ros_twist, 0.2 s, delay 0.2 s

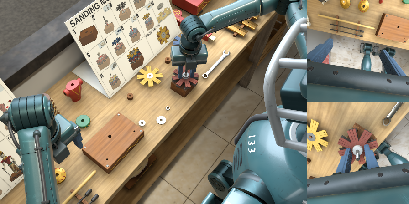R 442 -189 73, 0 0 -100, -71 -71 0, 30. L 442 332 254, 0 0 -100, 0 -100 0, 110. Base. Camera 93 438 952, 34 -44 -83, -77 -63 2

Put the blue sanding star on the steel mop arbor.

right_twist: {linear: {x: 0.002, y: -0.003, z: 0.095}, angular: {x: 0.00, y: 0.00, z: 0.00}}
right_gripper: {position: 0.070}
left_twist: {linear: {x: 0.000, y: 0.000, z: 0.000}, angular: {x: 0.00, y: 0.00, z: 0.00}}
left_gripper: {position: 0.110}
cmd_vel: {linear: {x: 0.000, y: 0.000}, angular: {z: 0.00}}
